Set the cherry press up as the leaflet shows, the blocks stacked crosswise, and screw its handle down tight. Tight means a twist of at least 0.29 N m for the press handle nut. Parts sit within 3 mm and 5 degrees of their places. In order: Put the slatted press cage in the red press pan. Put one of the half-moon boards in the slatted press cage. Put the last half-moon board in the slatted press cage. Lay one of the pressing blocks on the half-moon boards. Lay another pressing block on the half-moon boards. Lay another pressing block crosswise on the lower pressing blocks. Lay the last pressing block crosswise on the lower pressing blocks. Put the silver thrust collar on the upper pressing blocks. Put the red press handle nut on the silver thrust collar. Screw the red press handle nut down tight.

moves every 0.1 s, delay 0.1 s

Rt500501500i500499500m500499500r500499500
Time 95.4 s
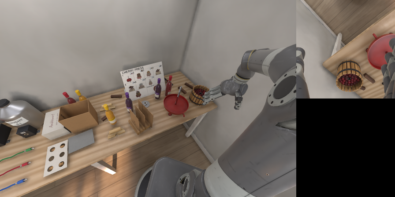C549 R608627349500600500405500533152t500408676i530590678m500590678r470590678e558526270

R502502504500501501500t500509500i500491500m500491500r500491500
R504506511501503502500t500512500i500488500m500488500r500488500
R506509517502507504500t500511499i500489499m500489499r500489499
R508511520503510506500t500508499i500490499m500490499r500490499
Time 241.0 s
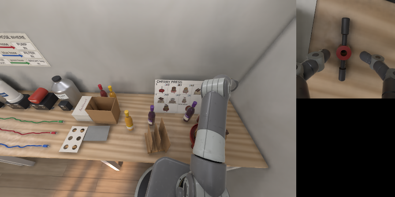C549 R639696403500598521599497516054t500459676i530625657m500537678r470622659e572584332

R500512499501501500500t500505500m500495500
R500510499t500505500m500495500
R500508499t500505500m500495500
R500506500t500505500m500495500
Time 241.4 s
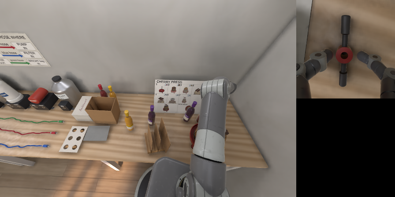C549 R639701403500598521599497515042t500465676i530625657m500530678r470622659e572586333

Rt500505500m500495500
Rt500505500m500495500
Rt500505500m500495500
Rt500505500m500495500
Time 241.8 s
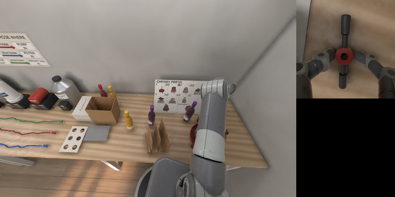C549 R639701403500598521599497515032t500470676i530625657m500525678r470622659e573586333

Rt500499500m500495500
Rt500501500m500499500
Rt500509497i500496503m500488495r500500499
Rt500518494i500493506m500477490r500497503
Rt500522492i500493506m500469486r500494505
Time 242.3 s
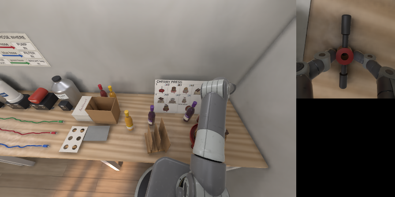C549 R639701403500598521599497515027t500472676i530621659m500522677r470619662e573586333

Ri500492506m500470487r500493505
Ri500492506r500492506
Ri500492506r500492505
Ri500492505r500492505
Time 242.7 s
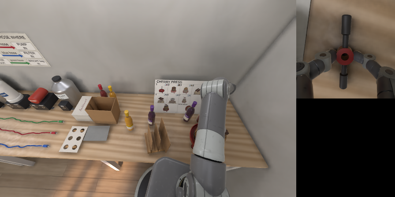C549 R639702403500598521599497515026t500473675i530612667m500522677r470611668e573586333

Ri500492505r500494504
R500498500i500492505r500493504
R500490500i500492505
R500480500500499500500i500492504r500497502
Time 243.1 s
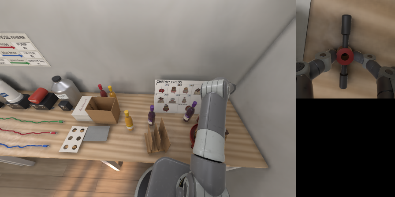C549 R639700402500598521599497515026t500473675i530603673m500522677r470602673e572586332

R500467500500495500500i500495502r500497501
R500458500500491500500
R500451500499487500500i500497501r500499500
R500447499499484500500r500497501
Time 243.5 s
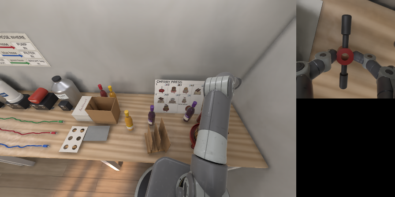C549 R639683403497598521596497527026t500473675i530597675m500522677r470599674e572577328

R499446495500483500500r500496502
R497447490500482501500
R493450484499482501500e498474483
R490453478499482501500e494471481
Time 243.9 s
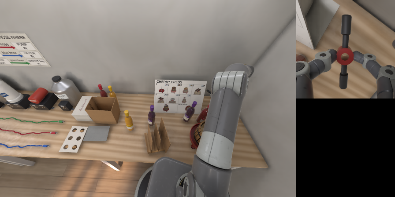C549 R637660398492598520586496552026t500473675i530595676m500522677r470596676e572565321

R487458471499482500500e493468477
R486462464499483500500e491466473
R483467460499483501500
R480472459499482501500
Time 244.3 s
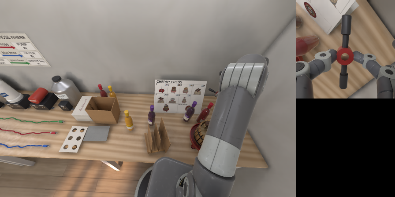C549 R631644384488598517569496572026t500473675i530595676m500522677r470595676e568549309

R480477457499482501500
R480479454499482501500
R479482453498482501500
R478485453498482500500
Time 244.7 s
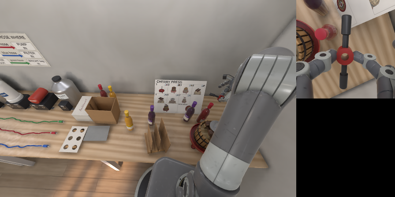C549 R622635364483598513547496588026t500473675i530595676m500522677r470595676e563536293

R478486453499482500500
R479486452499482501500
R479486452498482501500
R479487454498482501500
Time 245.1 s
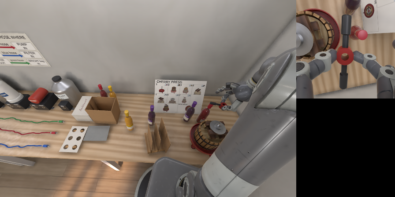C549 R612629344481598508522496597026t500473675i530595676m500522677r470595676e558527274

R479489456498484501500
R482492458499486500500
R485498465499490500500
R487503473498494501500
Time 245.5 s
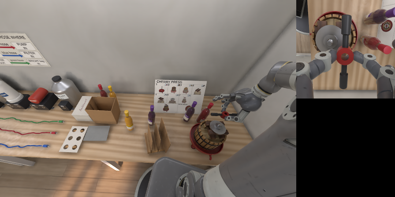C549 R604626325480598504501496600026t500473675i530595676m500522677r470595676e553523258

R492508483498497501500
R496510492
R498507497
R499502499
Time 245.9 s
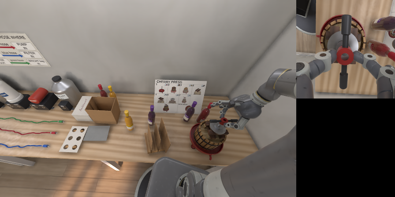C549 R602629321479598502499497600026t500473675i530595676m500522677r470595676e552523255

hold
hold
R500500500
R500502499
R501504499
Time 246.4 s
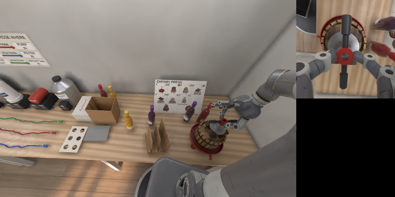C549 R602630321479598502499498600026t500473675i530595676m500522677r470595676e552523255

R501504499
R500504499501500500500
R500504499
R500504500
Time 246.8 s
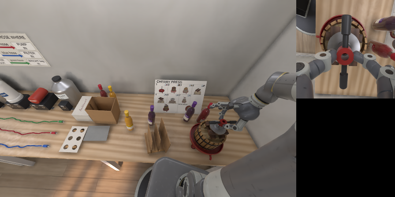C549 R602632320479598503499497600026t500473675i530595676m500522677r470595676e553523255

R500505500
R500504500
hold
hold
